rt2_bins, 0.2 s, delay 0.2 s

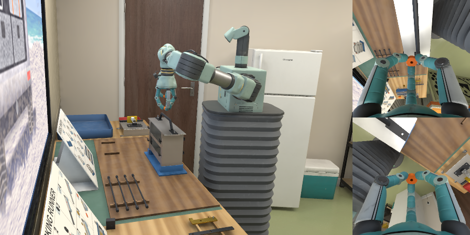R 403 -148 327, 0 -1 -100, 31 -95 0, 19, tips 0 -16 147, 16 9 146, -16 9 146. L 408 146 320, -1 0 -100, -79 -62 1, 19, tips 0 18 146, 15 -8 146, -15 -8 146. Base. Camera 463 1559 611, -7 -97 -23, -100 6 4

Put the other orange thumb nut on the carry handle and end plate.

0 128 128 128 128 128 128 247 128 128 128 128 128 128 128 128 128 128 128 128 128 128 128 248 128 128 128 128 128 128 128 128 128 130 120 145
